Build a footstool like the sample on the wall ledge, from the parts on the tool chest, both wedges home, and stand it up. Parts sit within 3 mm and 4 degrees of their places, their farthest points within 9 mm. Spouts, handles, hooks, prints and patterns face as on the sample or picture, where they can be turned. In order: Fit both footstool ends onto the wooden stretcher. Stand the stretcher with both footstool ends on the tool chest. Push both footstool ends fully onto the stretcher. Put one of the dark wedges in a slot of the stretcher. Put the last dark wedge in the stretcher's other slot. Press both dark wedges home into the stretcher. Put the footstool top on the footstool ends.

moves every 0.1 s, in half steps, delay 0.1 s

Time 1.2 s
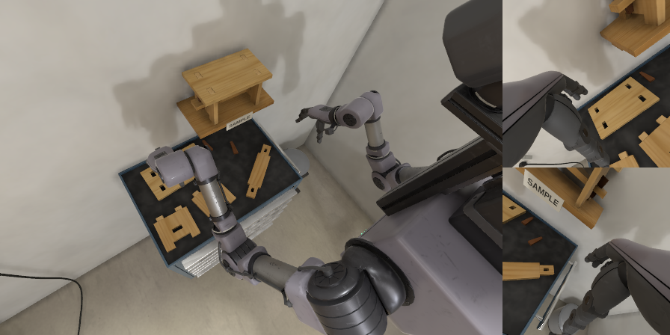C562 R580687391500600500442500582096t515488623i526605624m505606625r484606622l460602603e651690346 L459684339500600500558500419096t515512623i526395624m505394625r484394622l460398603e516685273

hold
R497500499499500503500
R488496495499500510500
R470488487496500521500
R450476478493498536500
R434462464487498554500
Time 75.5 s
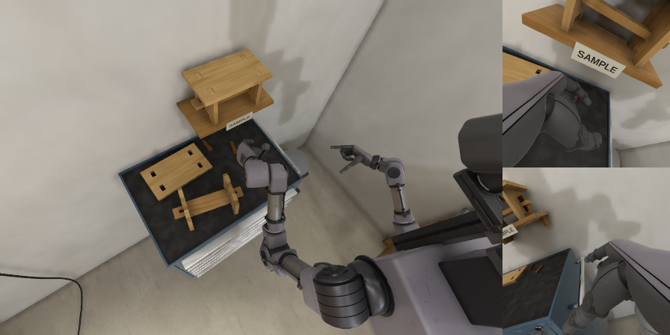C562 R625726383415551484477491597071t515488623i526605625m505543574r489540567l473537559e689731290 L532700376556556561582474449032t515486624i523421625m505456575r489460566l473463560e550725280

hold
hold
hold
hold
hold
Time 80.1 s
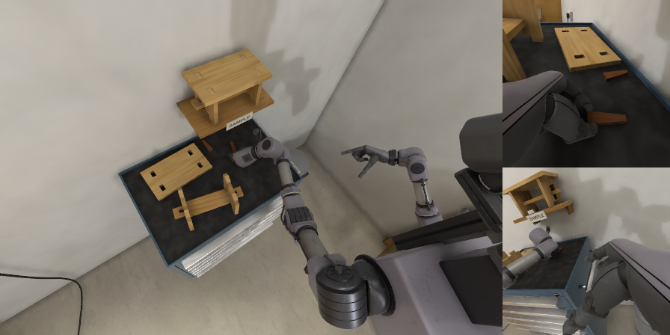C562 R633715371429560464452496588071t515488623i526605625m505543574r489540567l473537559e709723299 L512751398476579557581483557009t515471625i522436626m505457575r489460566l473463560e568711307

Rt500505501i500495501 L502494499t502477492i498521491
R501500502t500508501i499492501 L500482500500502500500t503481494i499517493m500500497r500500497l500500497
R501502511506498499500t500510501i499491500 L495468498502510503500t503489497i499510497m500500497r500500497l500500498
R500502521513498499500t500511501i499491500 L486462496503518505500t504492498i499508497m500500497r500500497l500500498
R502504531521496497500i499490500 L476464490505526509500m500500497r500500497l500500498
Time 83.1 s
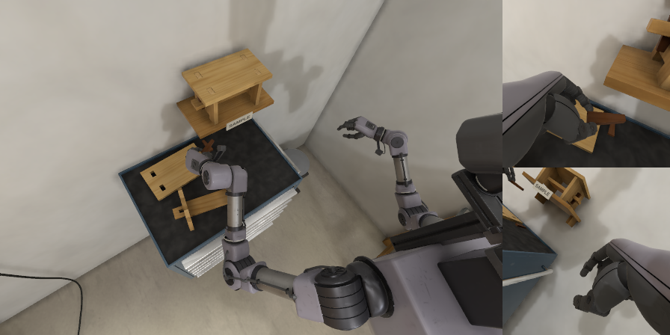C562 R631720417450581532430441541020t515522624i523570626m505544575r489540566l473538560e690722318 L478705367519573565597495478008t515469624i522438625m505455563r488457555l472459551e517715266

R495502496 B494541555
B493548564
B492553571
B491555575
B491555575
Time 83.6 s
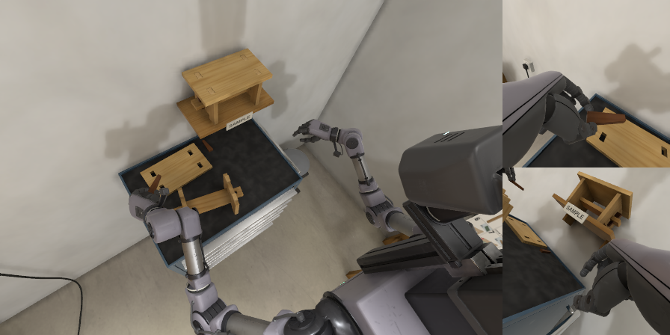C562 R573721403445581520423441524020t515522624i523570626m505544575r489540566l473538560e656722320 L434705320504573568600495500008t515469624i522438625m505455563r488457555l472459551e497715233

B491554573
B492549566
Lt502490497i499510497 B493541556
Lt502487496i499512496 B495533545
Lt503485495i499514495 B497524533
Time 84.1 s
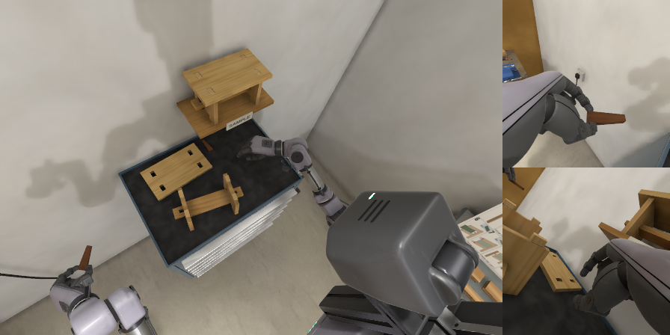C562 R516721374441581507419441505019t515522624i523570626m505544575r489540566l473538560e615722313 L401705261488573567597495524008t515469624i522438625m505455563r488457555l472459551e482715189

Lt503483495i499517494 B499513518
Lt503486496i499515495
Lt503488497i499513496
Lt502492498i499509497
hold
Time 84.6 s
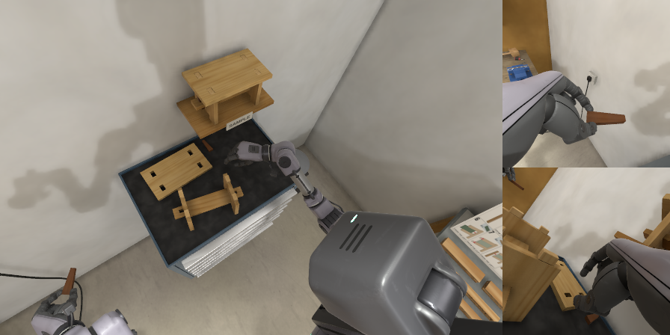C562 R507721368441581504419441501019t515522624i523570626m505544575r489540566l473538560e605722310 L397705249485573566596495528007t515469624i522438625m505455563r488457555l472459551e480715179

Lt502491497
hold
hold
hold
R495504507504500500500 L513496502498508501500
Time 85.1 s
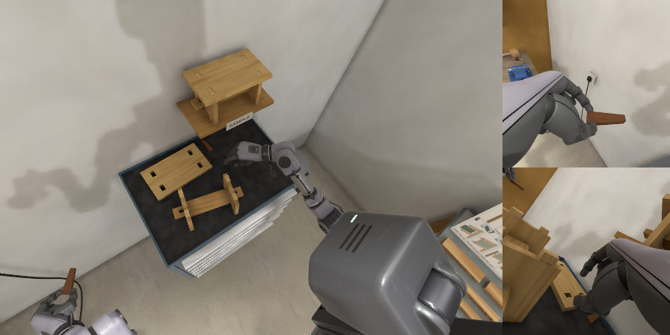C562 R507721368441581504419441501019t515522624i523570626m505544575r489540566l473538560e605722310 L397705249485573566596495528008t515469624i522438625m505455563r488457555l472459551e480715179

R491508517512500500500 L528494505498516501500
R485512527518500499500 L547494510498526504500
R481516536524500498500 L563496515498536504500
R481520539527500499500 L573500523498540501500t502489497i499510497
R480524537526500497500 L576506528500540500500t503487497i499512496
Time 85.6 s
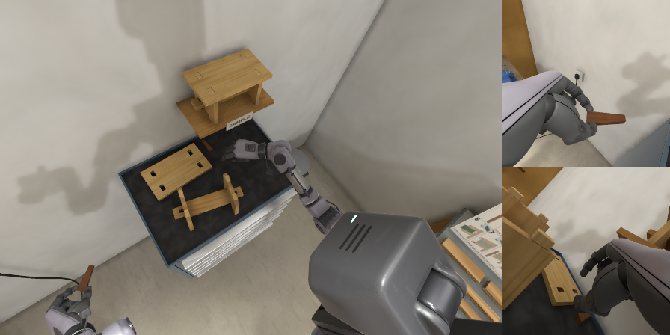C562 R503724375442580515419442493019t515522624i523570626m505544575r489540566l473538560e601721311 L408704252497575566600498507008t515469624i522438625m505455563r488457555l472459551e481714172

R479524535525498495500 L576512533502540499500t503485496i499514495
R479522535525498495500 L578516536502542496500t503483495i499516494
R478522533525500495500 L576516537504542495500t503481493i498519492
R478522531525500495500 L575518538503540494500t503479492i498521491
R478522526522498494500 L571518536506538494500t504479492
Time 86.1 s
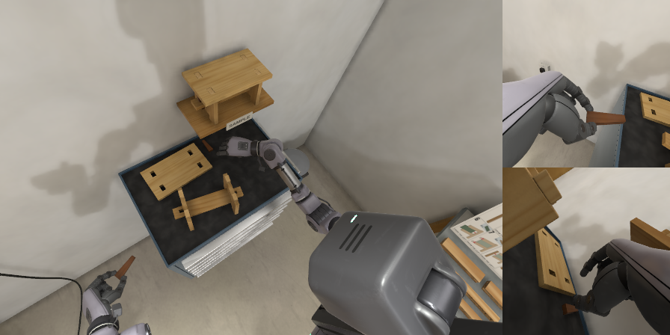C562 R498729384444577531417447480019t515522624i523570626m505544575r489540566l473538560e593719313 L427707260520574565597496475007t515468624i522438625m505455563r488457555l472459551e486716167

R478518526522498494500 L568518535506538494500
R477520524524498493500 L571516531507538496500t505480493
R477520524524496493500 L572516530509540495500
R476518523526496492500 L575516527510540494500
R475514521526496492500 L574514520511538496500
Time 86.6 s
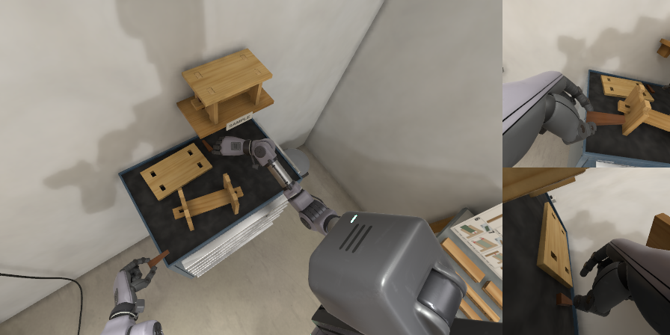C562 R491735392447571546415458467019t515522624i523570626m505544575r489540566l473538560e585715314 L449712269546568556580495440006t514468624i522438625m505455563r488457555l472459551e491720171

R474514519526496492500 L577512514512538498500
R473516518526494490500 L578512508513538499500
R475520517525494491500 L572510505513534499500
R479524512521494493500 L558506501511528499500
R488528507513496495500 L537504500506518499500
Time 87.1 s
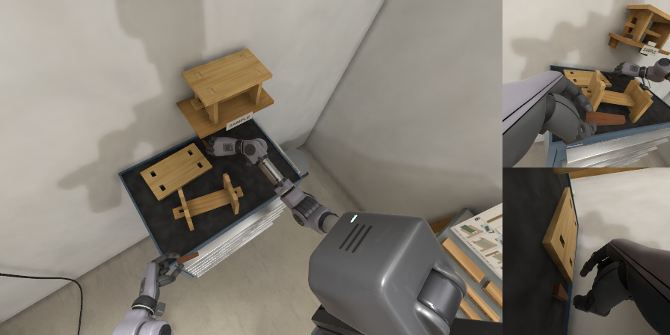C562 R485739397449562559415474455019t515522624i523570626m505544575r489540566l473538560e577711316 L469714272564562546557503418006t514468624i522438625m505455563r488457555l472459551e496723171

R495526503506500499500 L515500498
R498518501 Lt505486496i499514495
L500500500t504492498i499509497l500500499
hold
Li499509497
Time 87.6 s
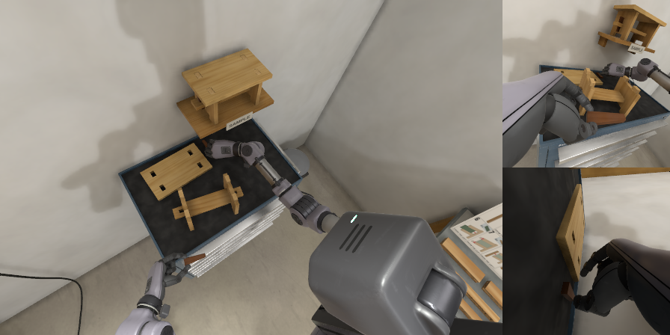C562 R484744398449560562415477453019t515522624i523570626m505544575r489540566l473538560e575709316 L473715272566561543552504415008t516469624i522438625m505455563r488457555l472459551e498724170

R500502500
R499508503
R495514507
R494522510
R494524510
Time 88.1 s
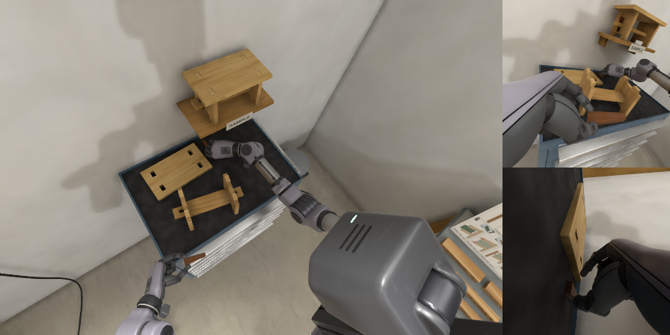C562 R483746399449560562415477453019t515522624i523570626m505544575r489540566l473538560e574708317 L473715272566561544552504415008t516469624i522438625m505455563r488457555l472460550e498724171

R497522506
R499514503
hold
hold
Lt500491497
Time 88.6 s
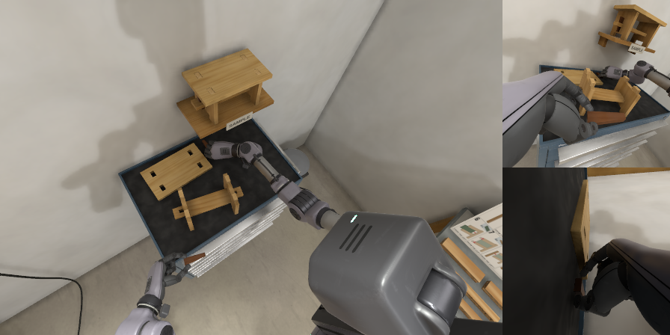C562 R482750400449560562415477453019t514522624i523570626m505544575r489540566l473538560e573705320 L473715272566561544552504415008t516469624i522438625m505455563r488457555l472460550e498724171

hold
Rt501502500i500498500
R500504500t501506500i500494500
R500506500
R499506498t501505500i500494500
